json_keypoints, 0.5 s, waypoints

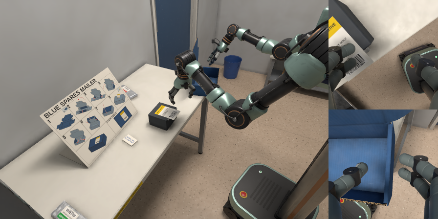R 696 -172 120, 34 44 -83, 59 -79 -17, 44, tips 0 -31 145, 12 30 146, -12 30 147. L 552 278 135, 16 -8 -98, -42 -91 0, 78, tips 0 48 145, 12 -47 147, -12 -47 146. Base. Camera 2 881 750, 58 -50 -64, -69 -72 -6
{"right": {"points": [655.1, -224.8, 220.2, 676.9, -147.0, 125.9, 714.7, -197.0, 114.9], "thumb": [0.0, -30.7, 145.4], "index": [11.5, 30.2, 146.4], "middle": [-11.5, 29.7, 146.9]}, "left": {"points": [533.6, 287.3, 253.4, 531.8, 233.6, 135.4, 573.1, 322.9, 135.1], "thumb": [0.0, 48.5, 145.5], "index": [11.5, -47.0, 146.6], "middle": [-11.5, -47.1, 146.5]}, "base": [0.0, 0.0, 0.000]}

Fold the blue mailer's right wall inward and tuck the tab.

{"right": {"points": [655.4, -225.1, 200.1, 680.5, -151.8, 104.9, 711.5, -192.7, 95.8], "thumb": [0.0, -25.8, 145.4], "index": [11.5, 25.2, 146.4], "middle": [-11.5, 22.7, 147.0]}, "left": {"points": [533.5, 287.6, 253.3, 531.5, 233.5, 135.3, 573.1, 323.4, 134.9], "thumb": [0.0, 48.8, 145.5], "index": [11.5, -47.3, 146.6], "middle": [-11.5, -47.3, 146.3]}, "base": [0.3, 0.0, 0.000]}
